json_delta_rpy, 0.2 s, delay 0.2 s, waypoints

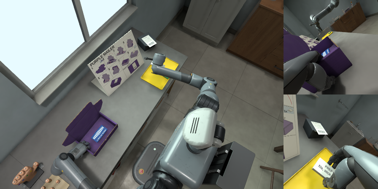R 475 -538 113, 0 0 -100, 20 -98 0, 35, tips 17 20 123, 26 72 125, 6 72 125, -15 70 121. L 524 247 17, -1 -24 -97, 2 97 -24, 3, tips 17 -40 121, 25 -60 124, 6 -60 125, -14 -61 121. Camera 189 248 1232, 19 -40 -90, -83 -55 6

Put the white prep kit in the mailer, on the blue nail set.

{"right": {"position": {"x": 10.3, "y": 123.6, "z": 0.9}, "rotation": {"roll": 0.4, "pitch": 0.5, "yaw": 14.3}, "grip": 0.21, "thumb": {"thumb_x": 1.2, "thumb_y": 10.3, "thumb_z": -1.7}, "index": {"index_x": 0.0, "index_y": -5.8, "index_z": -0.9}, "middle": {"middle_x": 0.0, "middle_y": -3.7, "middle_z": -1.0}, "ring": {"ring_x": 0.0, "ring_y": -1.8, "ring_z": -0.5}}, "left": {"position": {"x": -1.5, "y": 0.3, "z": -10.3}, "rotation": {"roll": -0.1, "pitch": 0.6, "yaw": 0.1}, "grip": 0.00, "thumb": {"thumb_x": 2.9, "thumb_y": -17.2, "thumb_z": -6.7}, "index": {"index_x": -1.1, "index_y": 12.6, "index_z": -3.8}, "middle": {"middle_x": 0.0, "middle_y": 7.6, "middle_z": -3.2}, "ring": {"ring_x": 0.1, "ring_y": 3.7, "ring_z": -1.2}}}
